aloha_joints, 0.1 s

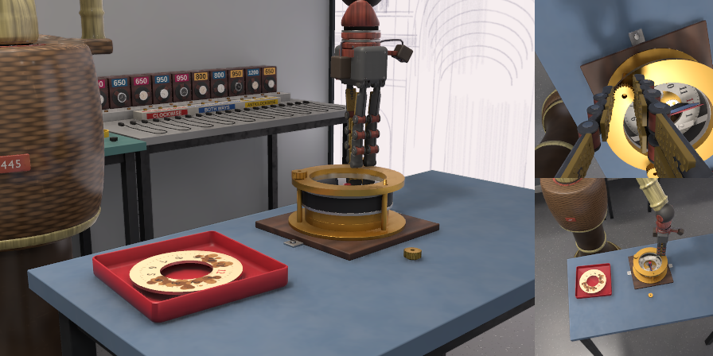R joints -56 39 32 71 0 38 148, 400 542 111, 0 0 -100, 100 -4 0, 22. Torso joints 404. Camera 1341 -67 334, -88 41 -23, 43 90 -1
[-0.972, 0.673, 0.567, 1.242, 0.002, 0.659, 2.581, 0.17, 0.404]

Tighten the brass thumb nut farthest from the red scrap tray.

[-0.972, 0.672, 0.568, 1.242, -0.001, 0.652, 2.916, 0.24, 0.404]
